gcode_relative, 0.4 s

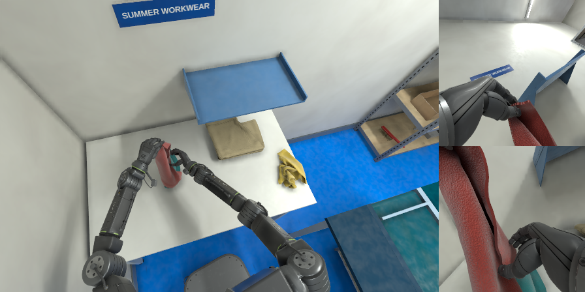R 724 -23 173, 46 78 -42, 89 -44 16, 44, tips 13 11 105, 18 68 105, 3 68 105, -10 68 102, -23 70 92. L 712 -8 367, 53 -70 -47, -29 37 -88, 0, tips 13 -31 106, 19 -44 106, 2 -41 106, -10 -39 102, -23 -40 91. Base. Camera 219 26 1214, 39 -26 -88, -46 -89 6

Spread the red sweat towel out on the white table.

T1 G91 G1 X1.3 Y0.3 Z0.2 A1.0 B-0.4 C1.5 S44.2
